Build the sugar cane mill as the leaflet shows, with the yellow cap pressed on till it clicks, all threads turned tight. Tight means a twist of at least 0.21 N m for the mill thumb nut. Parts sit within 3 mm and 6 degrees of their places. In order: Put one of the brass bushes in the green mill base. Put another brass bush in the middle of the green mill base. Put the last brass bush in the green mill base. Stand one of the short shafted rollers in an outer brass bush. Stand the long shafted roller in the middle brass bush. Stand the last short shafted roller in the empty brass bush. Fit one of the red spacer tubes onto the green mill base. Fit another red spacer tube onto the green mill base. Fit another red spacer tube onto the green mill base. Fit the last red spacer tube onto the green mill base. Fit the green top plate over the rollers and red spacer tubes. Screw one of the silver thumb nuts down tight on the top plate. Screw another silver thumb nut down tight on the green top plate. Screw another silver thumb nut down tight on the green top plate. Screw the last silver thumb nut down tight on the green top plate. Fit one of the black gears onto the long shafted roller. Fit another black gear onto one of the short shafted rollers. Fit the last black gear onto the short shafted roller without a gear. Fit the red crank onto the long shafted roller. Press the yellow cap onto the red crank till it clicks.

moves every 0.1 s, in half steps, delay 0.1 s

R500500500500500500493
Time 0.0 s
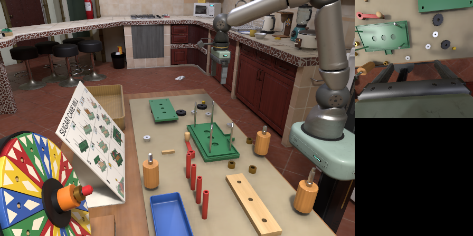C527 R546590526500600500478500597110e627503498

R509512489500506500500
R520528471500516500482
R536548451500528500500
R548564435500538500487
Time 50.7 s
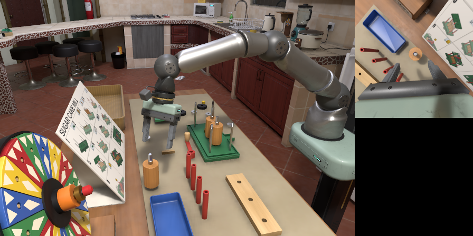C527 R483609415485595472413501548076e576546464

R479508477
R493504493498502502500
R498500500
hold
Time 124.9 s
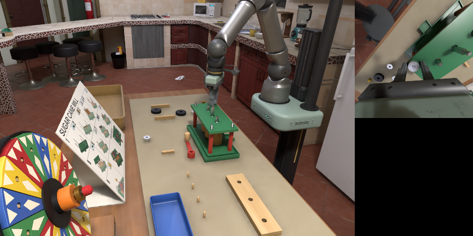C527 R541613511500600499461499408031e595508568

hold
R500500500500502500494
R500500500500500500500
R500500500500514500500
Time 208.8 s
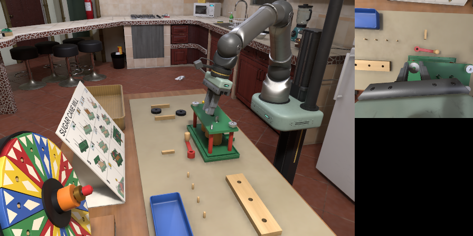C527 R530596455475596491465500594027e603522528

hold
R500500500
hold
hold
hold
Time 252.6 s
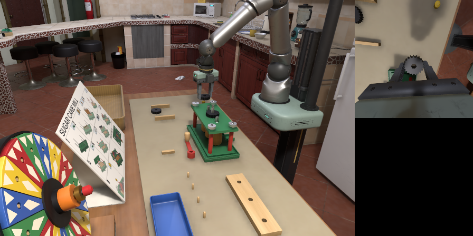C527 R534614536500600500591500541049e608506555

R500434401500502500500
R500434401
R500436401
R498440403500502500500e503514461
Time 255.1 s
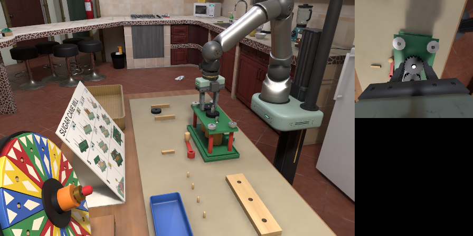C527 R534613496500600501592500540049e605515536

hold
hold
R500500500500500500513
hold
hold
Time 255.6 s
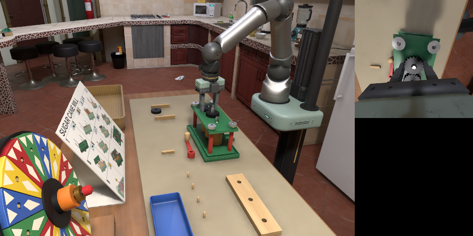C527 R534613496500600501592500540062e605516536

hold
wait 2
R500476500
R498454502
R486456516
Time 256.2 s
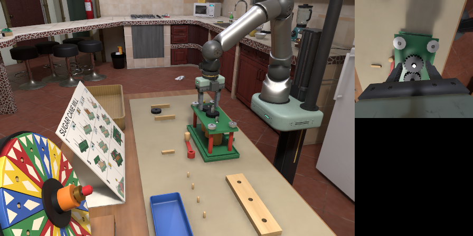C527 R534608496500600500592500540062e606514537

R468476532
R444502555500500500500
R428524573500500500503
R419536581
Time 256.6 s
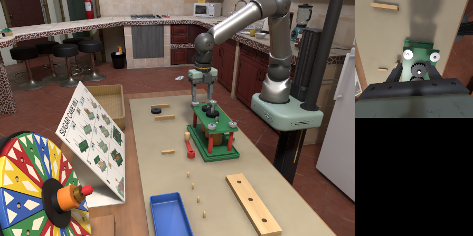C527 R523607508500600501592500540065e600515540

R419538581
R421538580
R420538582500500502503
R420540582
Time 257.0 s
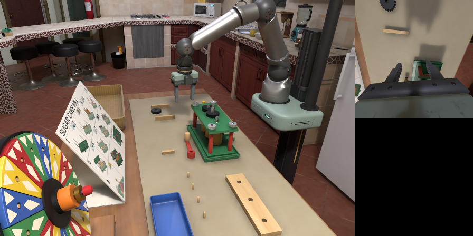C527 R505616526500600501592500540068e586521542

R419540581
R419540581498500500500
R419540581498500500503
R421540580e432556524
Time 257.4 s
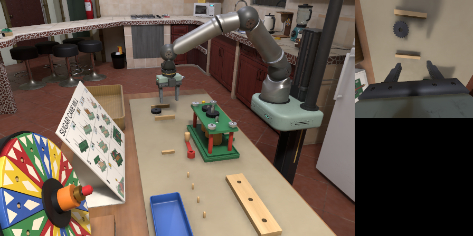C527 R487625544500600500592500540071e570531547

R426540574
R445536557
R464528539
R482516516
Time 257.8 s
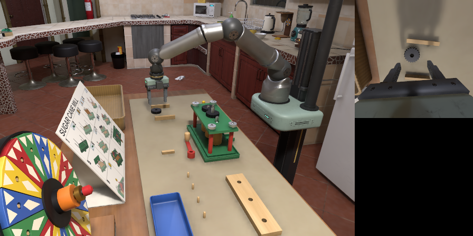C527 R474632556500600500591500540071e559542552

R495506505
hold
hold
hold
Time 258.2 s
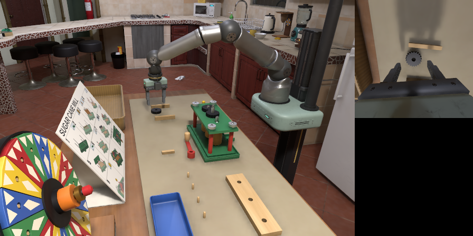C527 R474633557500600500591500540071e558543553

R500522500
R500544500
R498552500
R500544500500500500485
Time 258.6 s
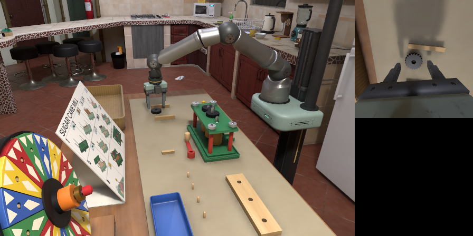C527 R474641557500600500591500540071e557546552

R500528500
R500512500
hold
hold
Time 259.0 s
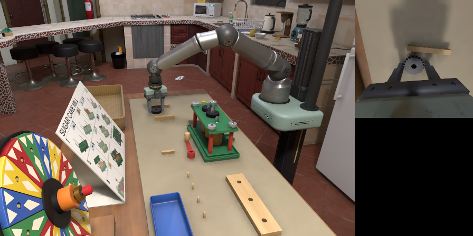C527 R474644557500600500591500540056e556548552

R500500500500500500460
R500500500500500500460
R500500500500500500490
R500500500500500500490
R500500500500500500490
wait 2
R500474500
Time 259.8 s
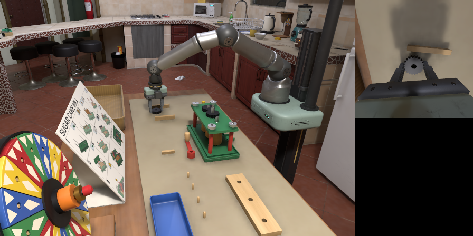C527 R474644557500600500591500540049e556548552

R502448498
R516434480
R531434460500498500500
R547434438
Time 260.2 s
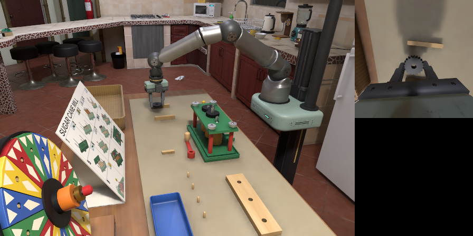C527 R477632553499600500591501541049e561540551

R559440424
R564446416500498498500
R566450415500496498500
R564450416
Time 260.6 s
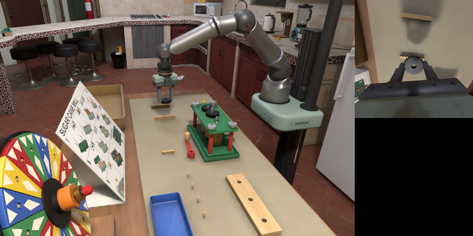C527 R490620535500600500590500543049e575529544

R566450415500498500500
R566450417
R566448415500498500500
R564450415500496500500
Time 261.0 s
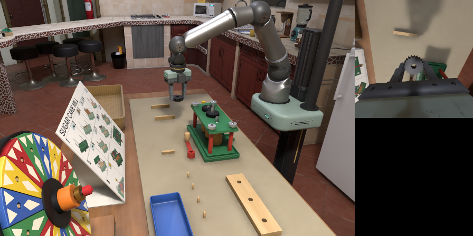C527 R505609516500600500590500544049e588521540

R564450415
R566450415
R566450415500498500500
R564450415e540494479
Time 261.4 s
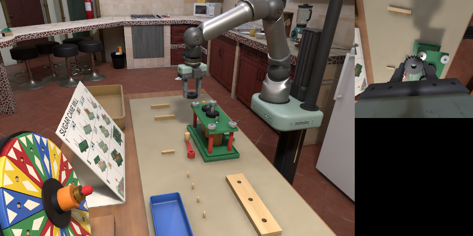C527 R520598497499600500589501546049e598517537

R564450415500498498500
R566454413500496498500
R562462418500496500500
R554486431
